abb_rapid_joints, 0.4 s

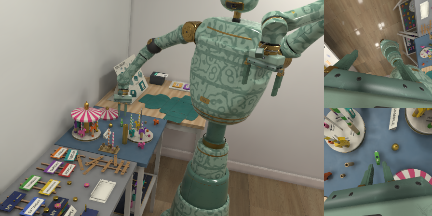R joints 2 67 -52 56 146 -45 79, 227 -554 67, 20 31 -93, 84 -55 0, 26. L joints 5 140 2 123 161 -83 47, 300 350 593, 0 0 -100, 0 -100 0, 110. Torso joints 556. Base. Camera 1250 880 948, -62 -66 -42, -76 65 11
T_ROB_R: MoveAbsJ [1.6,66.7,-52.2,56.0,145.6,-44.7,79.0], vmax, fine, tool0;
T_ROB_R: g_MoveTo 25.6;
T_ROB_L: MoveAbsJ [5.2,139.8,1.7,123.3,161.0,-83.3,47.4], vmax, fine, tool0;
T_ROB_L: g_MoveTo 110.0;
Set_torso [556.0];
Set_base [0.0,0.0,0.0];

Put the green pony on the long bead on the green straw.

T_ROB_R: MoveAbsJ [5.3,61.7,-53.5,51.5,142.1,-45.2,79.6], vmax, fine, tool0;
T_ROB_L: MoveAbsJ [5.2,139.8,1.7,123.2,161.0,-83.3,47.4], vmax, fine, tool0;
Set_base [0.1,0.1,0.0];
